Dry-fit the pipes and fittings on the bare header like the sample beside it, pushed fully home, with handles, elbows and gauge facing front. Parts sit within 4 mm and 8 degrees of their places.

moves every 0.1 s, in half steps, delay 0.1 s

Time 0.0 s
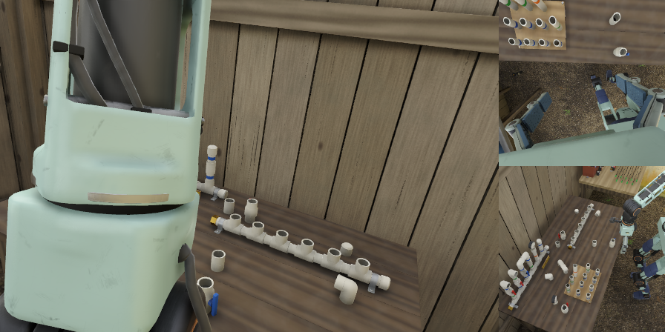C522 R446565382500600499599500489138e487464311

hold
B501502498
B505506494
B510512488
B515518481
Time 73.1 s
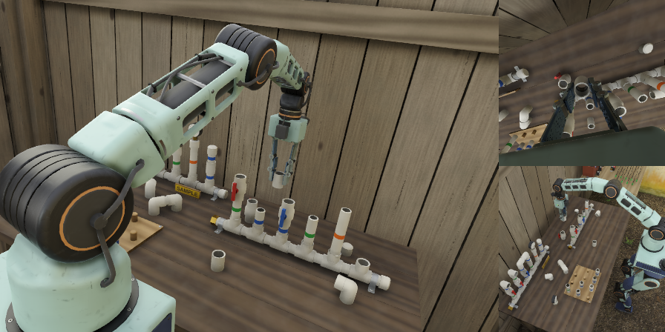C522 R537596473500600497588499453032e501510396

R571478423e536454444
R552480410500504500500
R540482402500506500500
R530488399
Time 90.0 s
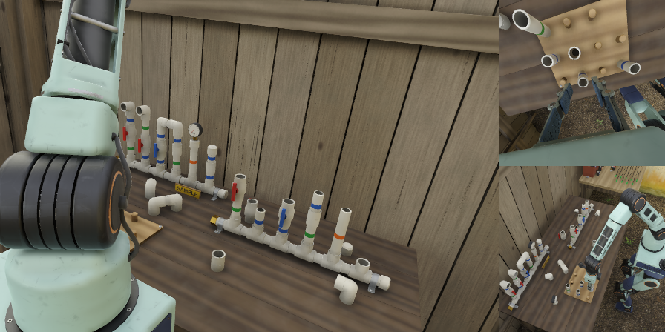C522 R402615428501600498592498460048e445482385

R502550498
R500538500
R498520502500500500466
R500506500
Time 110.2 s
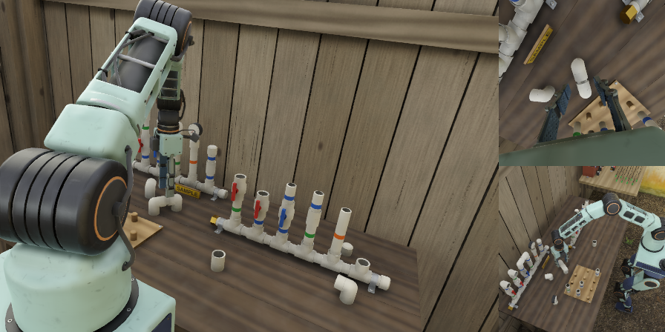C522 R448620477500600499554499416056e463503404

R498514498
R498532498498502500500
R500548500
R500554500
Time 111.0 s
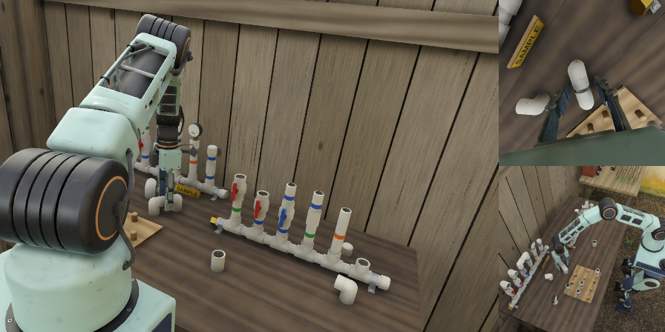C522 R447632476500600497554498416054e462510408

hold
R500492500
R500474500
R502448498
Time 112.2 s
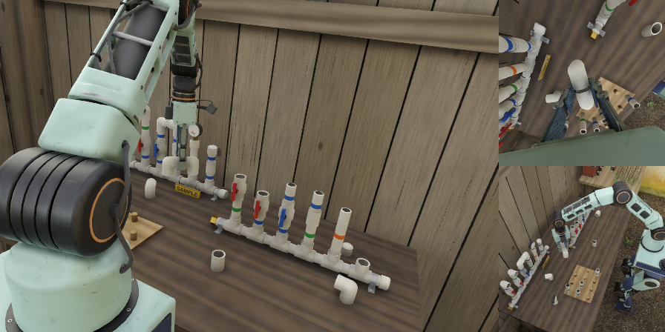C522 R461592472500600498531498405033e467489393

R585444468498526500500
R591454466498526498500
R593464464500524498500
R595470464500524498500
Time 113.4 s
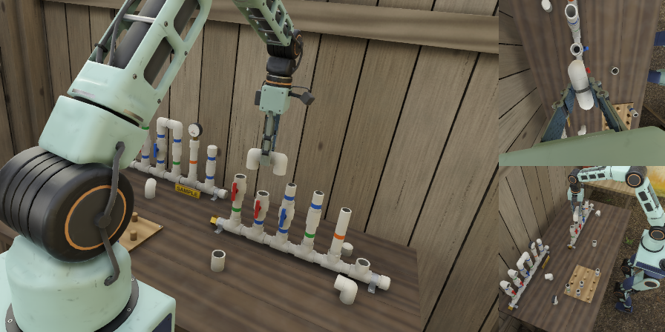C522 R524572448500600498473498404033e484477374

R599488464500520500500
R593494464500514498500
R569504475
R541516484500502498500
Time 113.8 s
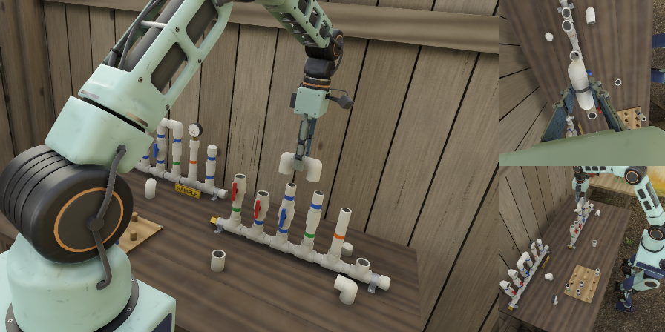C522 R545571440499600499460498408033e493479372

R518516493
R504512498
hold
hold
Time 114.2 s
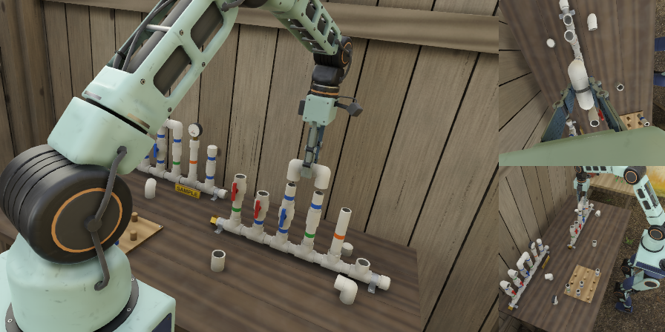C522 R548574439500600499460499408033e495481373

R500500500
hold
R500502500
R500510502500500502500
R500520502
R500526502
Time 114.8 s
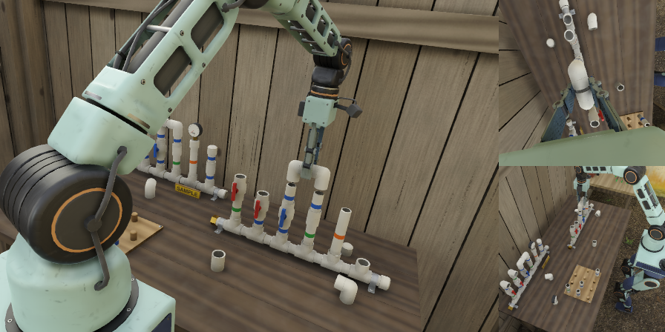C522 R548575439500600498460498408033e496482373

R500526500500502500500
R500526500
R500526500
R500520500
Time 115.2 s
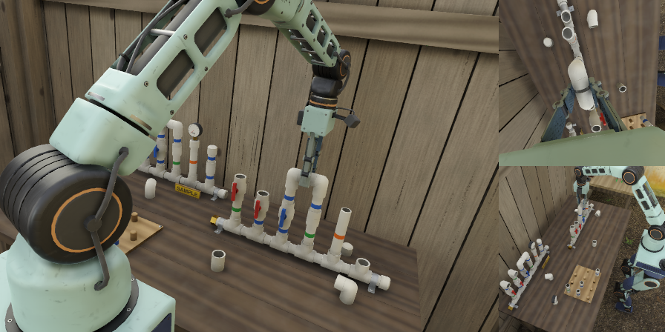C522 R548581439499600498459498409033e497483375

R500512500
R500506500
hold
hold
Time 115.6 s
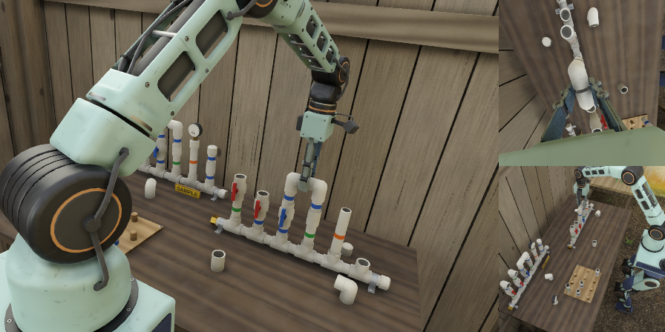C522 R548584439499600498459498409033e497484375

hold
R500504500500500500515
R500502500
R500500500
R500498500
R500492500
R500472500
R498454500
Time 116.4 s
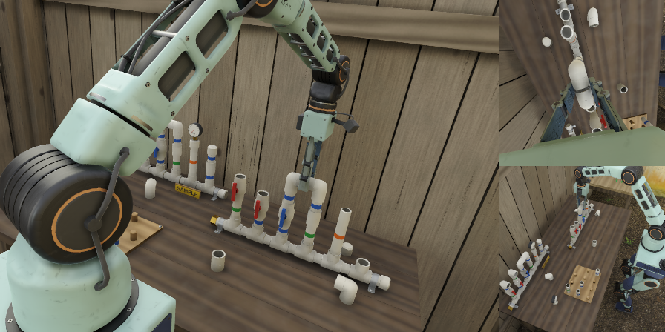C522 R548582439499600498459498409040e497484375

R492450500
R480458503500498500500
R450472510500496500500
R421484515498492500500
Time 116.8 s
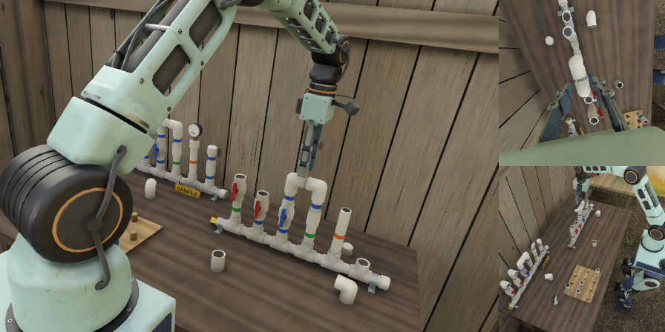C522 R545572439499600499460499408048e495481373

R403492518498486500500
R399498518500482500500
R397500518500476500500
R399500518500474500500
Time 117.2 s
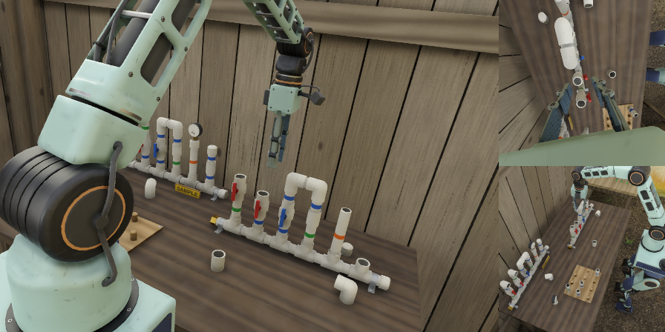C522 R524571443500600498471498404048e485475371

R397500520500472502500
R397500518500472502500
R399500518500474500500e478492497
R399500518500474500500
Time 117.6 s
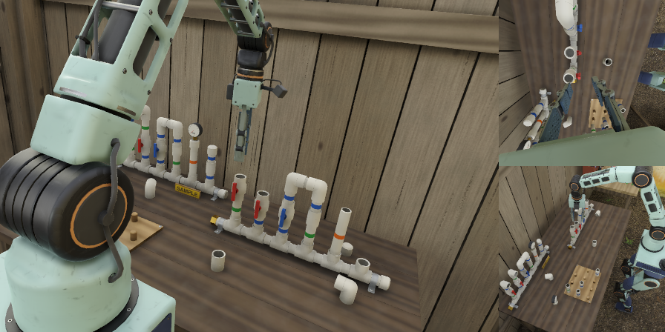C522 R501571448500600498492498400048e477472369

R397500520500472502500
R397500520498472502500
R395500520498472502500
R399500518500474502500
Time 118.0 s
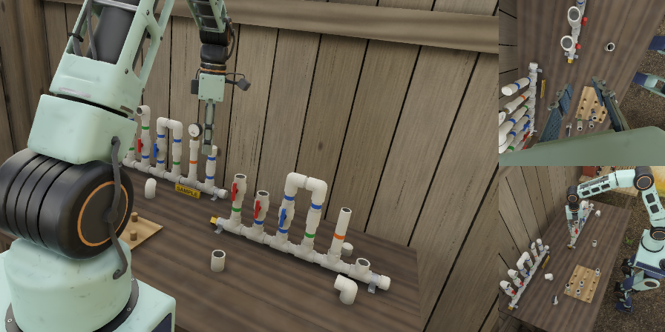C522 R478571452500600498513498401048e472471370

R399500516500472502500
R397500518500472500500
R395502520500472500500
R397504520500472502500
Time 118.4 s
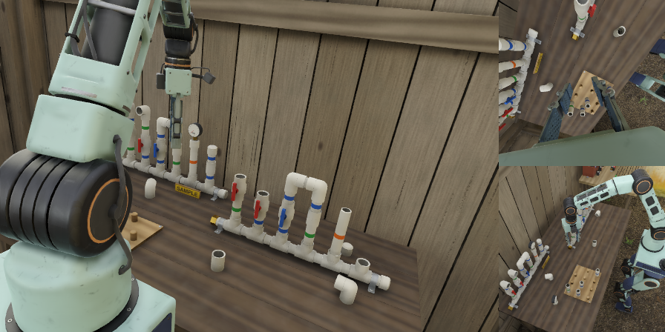C522 R455571456501600497534497406048e466473374

R397504520500472502500
R397510518500472502500
R401518518502474502500
R401524518502474502500
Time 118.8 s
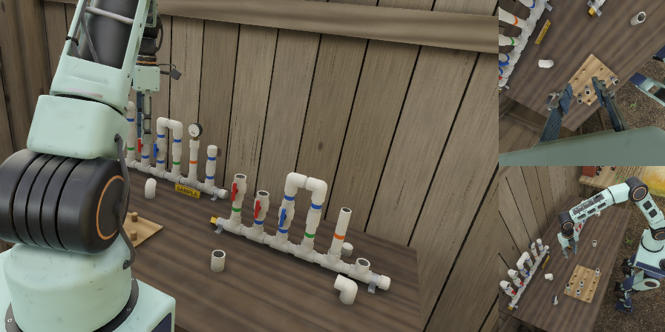C522 R433573460500600497553497415048e459477381

R403536518500472500500
R411548516500472500500
R418562513500474502500
R432572513500478502500
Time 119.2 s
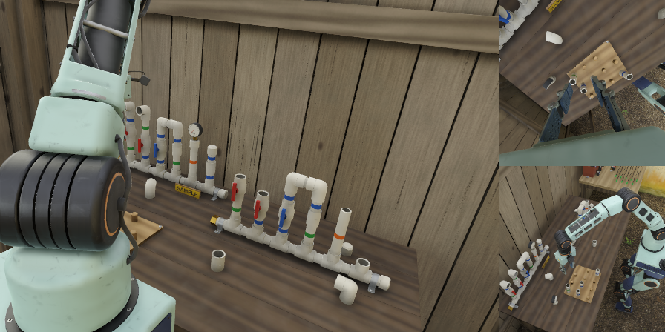C522 R412582464501600497570497428048e450485390

R448586510500482502500e480548539
R468588507502488502500
R484572505502494502500
R494552500
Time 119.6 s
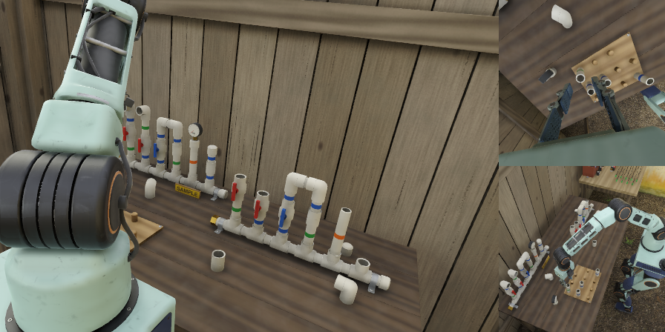C522 R402600466501600497578498437048e445495398

R500530500
R502516500
hold
R500502500
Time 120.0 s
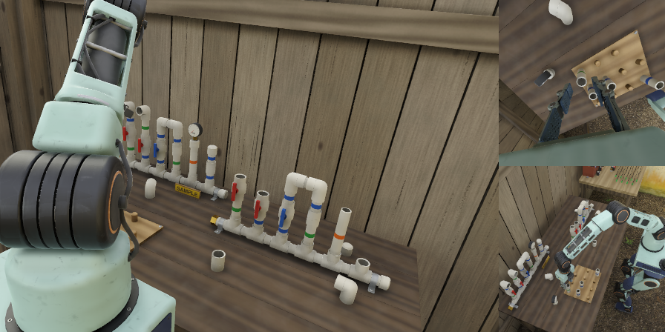C522 R402606466500600497578498437048e444498400

R500500500
hold
R500502500
R500514500
R500530500
R500544500
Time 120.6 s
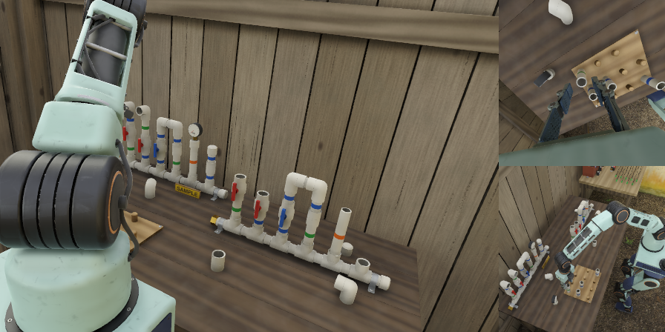C522 R402607466500600497578498437048e443499400

R500550500
R500536500500498500500
R500522500500498500466
hold
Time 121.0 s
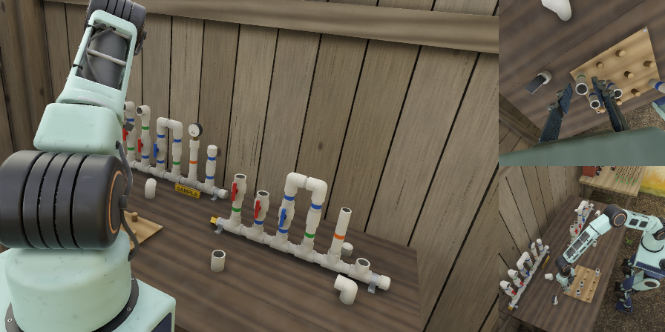C522 R402617466500600497578498438048e442503403

R500498500
R500494500
R500492500
R500474500
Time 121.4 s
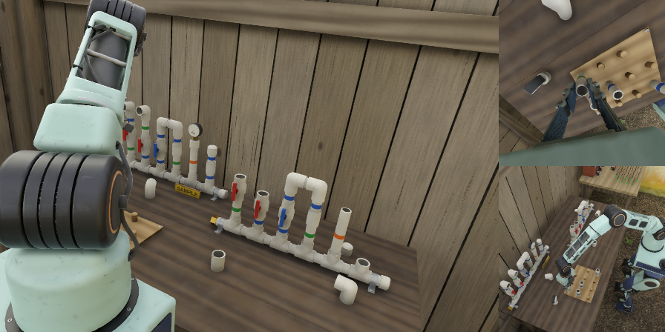C522 R402617466500600497578498438025e442503403

R500448500
R506420498
R514402497
R528398495
